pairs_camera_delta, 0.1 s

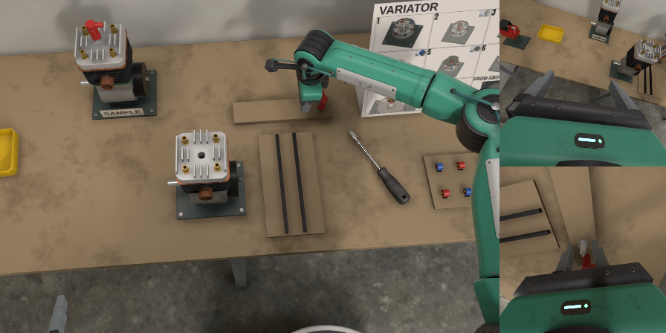R 139 -169 1206, 0 37 93, -7 -93 37, 36. L -349 224 721, -15 -47 87, 98 -18 7, 110. Base. Camera 1113, -1 -37 -93

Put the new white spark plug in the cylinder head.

R: position x=+1 y=+3 z=+9 rotation rx=+0.1 ry=+0.1 rz=+0.5 | L: position x=+0 y=+0 z=+0 | base forward=+0 left=+0 turn_left=+0.0
